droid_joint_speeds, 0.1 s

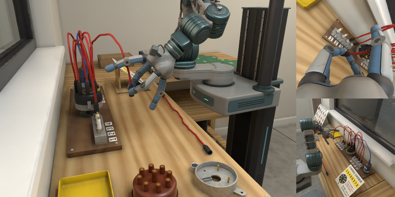R joints 18 -96 24 99 66 36 123, 545 236 1028, 70 -21 -68, -17 -98 13, 9, tips 0 -13 157, 99 0 155, 0 15 157, -97 0 156. Torso joints 574. Base. Camera 755 963 1283, -32 -88 -36, -94 34 -2

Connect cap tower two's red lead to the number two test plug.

[0.01, 0.41, 0.23, -0.24, -0.27, -0.20, -0.14, 1.00, 0.000, 0.000, 0.000, 0.000, 0.000, 0.000, 0.000, 0.000, 0.000, 0.000, 0.000, 0.000, 0.001, 0.000, 0.000, 0.00]
